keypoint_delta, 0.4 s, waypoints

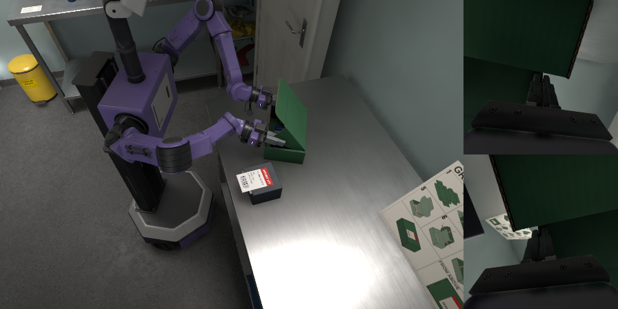R 169 884 733, 95 24 -21, 23 -5 97, 6. L 206 886 940, 96 25 -12, 11 5 99, 6. Base. Camera 1891, -2 80 61, 100 2 0

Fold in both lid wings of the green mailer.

R499500500502499506499500495 L499501500500499495502500506
